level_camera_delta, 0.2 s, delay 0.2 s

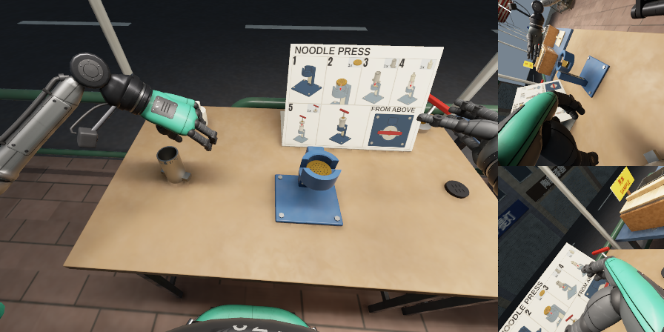R 378 262 347, -46 16 87, 89 9 45, 96, tips 15 -12 123, 21 106 124, 4 106 125, -13 107 122, -28 104 102. L -131 354 363, 12 92 37, -96 2 26, 63, tips 15 -8 125, 23 -85 126, 6 -85 125, -10 -40 66, -22 -39 60. Base. Head 3 47. Camera 522, 0 78 63, 100 0 0

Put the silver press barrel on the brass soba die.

R500500500500500500500 L424525519512506499501t500500500i500500500m500500500r500500499l500500500 B500500500 E499500
